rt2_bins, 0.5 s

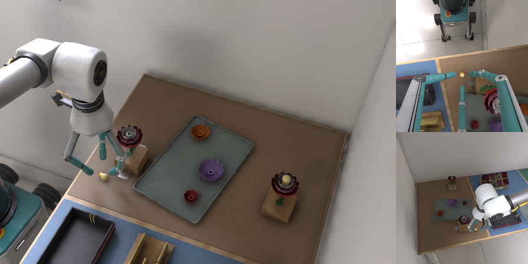R 456 35 852, 0 1 -100, 54 84 1, 39, tips 0 -26 199, 22 13 199, -22 13 200. Camera 923 -502 1787, -26 59 -76, 90 44 3

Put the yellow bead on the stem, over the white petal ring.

0 128 128 126 128 128 127 198 128 128 128 128 128 128 128 128 128
